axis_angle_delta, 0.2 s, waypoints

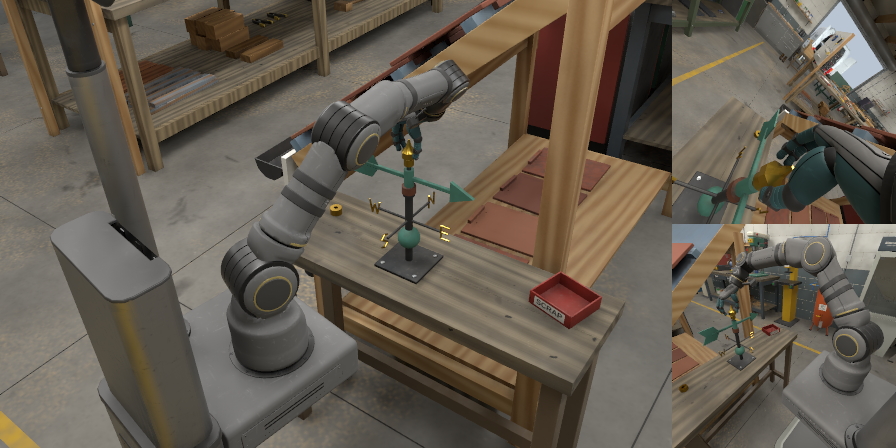R 550 134 1045, 0 0 -100, 15 99 0, 38, tips 14 12 104, 18 63 105, 3 63 105. Base. Camera -363 -721 1758, 51 63 -58, 74 -67 -6

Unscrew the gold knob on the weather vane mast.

position: -0.1 -0.2 -0.2; rotation: 0.00 0.00 -1.00 35.6; gripper: 3.9; thumb: -0.1 0.0 0.0; index: -0.1 0.1 0.0; middle: 0.0 0.2 0.0
base: 0.0 0.0 0.0
